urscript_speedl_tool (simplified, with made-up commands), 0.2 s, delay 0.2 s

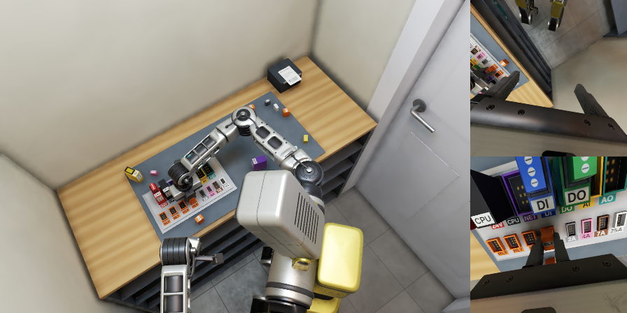R -254 1240 504, 0 100 0, 84 0 54, 20. L -180 971 180, 0 100 0, -24 0 -97, 110. Base. Camera 1301, -6 88 48, 100 6 0

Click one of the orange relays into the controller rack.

right: speedl(in_tool([-0.002, -0.001, -0.070, 0.00, 0.00, 0.00]), a=5)
right: rq_move(255)
left: speedl(in_tool([0.000, 0.000, 0.000, 0.00, 0.00, 0.00]), a=5)
left: rq_move(0)
set_base([0.000, 0.000, 0.00])
